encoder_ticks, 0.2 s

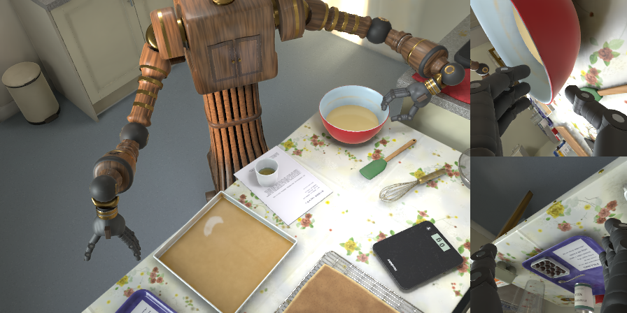R joints 47 29 67 14 -96 -102, 703 -536 124, 31 -20 -93, 7 98 -18, 126, tips 0 -75 145, 23 74 147, 0 74 147, -23 74 147. L joints 9 67 74 119 -109 -130, 422 492 136, -10 -81 -58, 53 44 -72, 42, tips 0 29 144, 23 -30 146, 0 -30 146, -23 -30 146. Torso joints 675. Camera 1486 -218 1301, -66 8 -75, 23 97 -10
2584,2379,2809,2211,956,888,126,0,-75,145,23,74,147,0,74,147,-23,74,147,2145,2808,2890,3397,808,572,42,0,29,144,23,-30,146,0,-30,146,-23,-30,146,675

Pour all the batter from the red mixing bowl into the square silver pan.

2583,2379,2809,2211,956,888,126,0,-75,145,23,74,147,0,74,147,-23,74,147,2125,2785,2891,3373,820,552,50,0,35,145,23,-33,147,0,-33,147,-23,-33,147,675
